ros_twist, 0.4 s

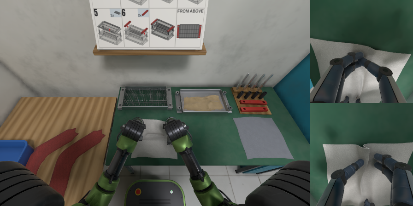R 405 -86 818, -1 0 -100, -100 0 1, 23, tips 0 -2 145, 12 37 147, -12 38 147. L 404 89 816, -1 0 -100, 100 -1 -1, 0, tips 0 0 143, 12 -4 145, -12 -3 146. Base. Head 0 55. Camera 103 0 1573, 57 0 -82, 0 -100 0

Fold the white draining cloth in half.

right_twist: {linear: {x: 0.000, y: 0.000, z: 0.000}, angular: {x: 0.00, y: 0.00, z: 0.00}}
right_gripper: {position: 0.000}
right_thumb: {thumb_x: 0.000, thumb_y: 0.046, thumb_z: -0.022}
right_index: {index_x: 0.000, index_y: -0.046, index_z: -0.009}
right_middle: {middle_x: 0.000, middle_y: -0.046, middle_z: -0.009}
left_twist: {linear: {x: 0.000, y: 0.000, z: 0.000}, angular: {x: 0.00, y: 0.00, z: 0.00}}
left_gripper: {position: 0.000}
left_thumb: {thumb_x: 0.000, thumb_y: 0.000, thumb_z: 0.000}
left_index: {index_x: 0.000, index_y: 0.000, index_z: 0.000}
left_middle: {middle_x: 0.000, middle_y: 0.000, middle_z: 0.000}
cmd_vel: {linear: {x: 0.000, y: 0.000}, angular: {z: 0.000}}
head: {pan: 0.00, tilt: 0.00}
